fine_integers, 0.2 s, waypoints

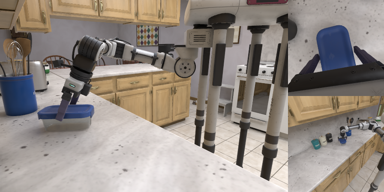R 648 436 63, 43 8 -90, 20 -98 1, 110. Camera 299 982 266, 15 -96 -25, -99 -15 -1
64786,43568,6294,-30133,-3079,-6889,10995

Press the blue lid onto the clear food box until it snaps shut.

64789,43567,6446,-30117,-3062,-6876,10995
